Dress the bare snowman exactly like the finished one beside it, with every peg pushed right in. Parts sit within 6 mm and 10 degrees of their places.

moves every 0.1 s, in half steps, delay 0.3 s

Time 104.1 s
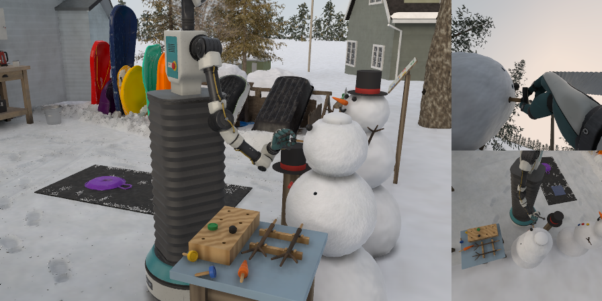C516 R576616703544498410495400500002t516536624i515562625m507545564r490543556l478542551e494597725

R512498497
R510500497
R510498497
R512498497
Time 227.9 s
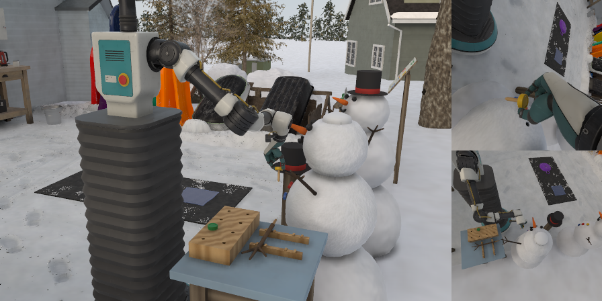C516 R558642689544590499430534563018t515523624i515567625m507545563r490542556l478541551e510573614

R519502534500470472500
R519502531502472472500
R516504527501472470500
R516504525499472470500
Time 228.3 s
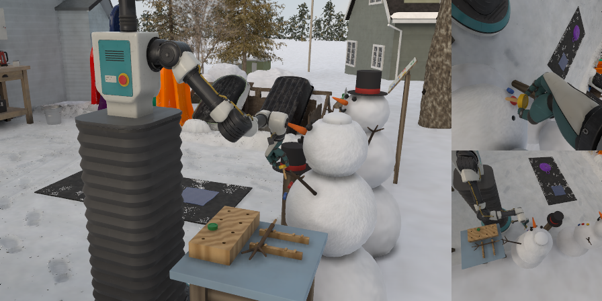C516 R563642696559580510427548549018t515523624i515567625m507545563r490542556l478541551e505580621

R516506519498474472500
R513506513498476474500
R511506507498480478500
R508504505499484484500
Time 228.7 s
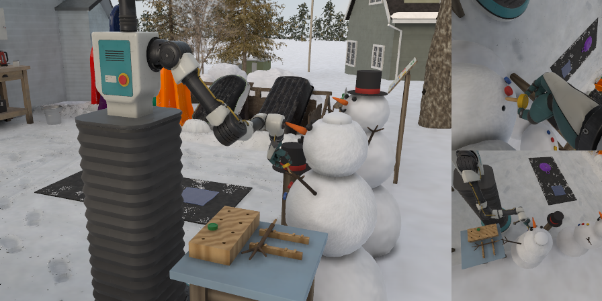C516 R567643702571567522430562535018t515523624i515567625m507545563r490542556l478541551e501585625

R502500502499490490500
R498498502
hold
hold
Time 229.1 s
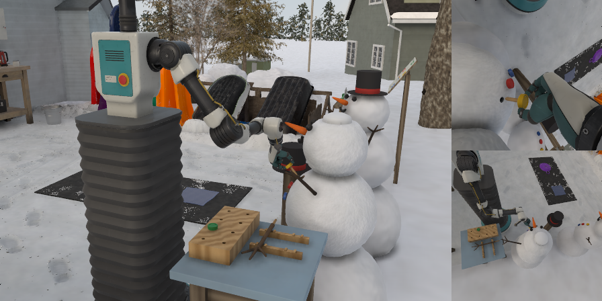C516 R570644703576558531435571526018t515523624i515567625m507545563r490542556l478541551e499586626

hold
R502498500500502500500
R504502500498502498500
R506504501496504496500
R506506501496504496500
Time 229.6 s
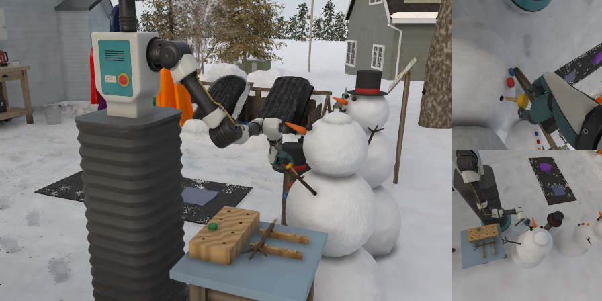C516 R570645703576557531436572525018t515523624i515567625m507545563r490542556l478541551e499587626

R506506501
R506508497
R508506495
R508504495
